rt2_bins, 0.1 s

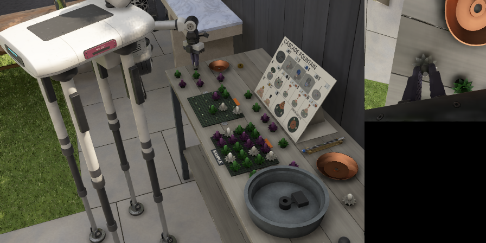R 631 88 863, 0 -1 -100, 13 -99 1, 14. Base. Camera -568 -1480 1959, 45 66 -60, 78 -62 -10

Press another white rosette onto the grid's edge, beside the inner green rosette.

0 128 128 128 128 128 128 254 128 128 128
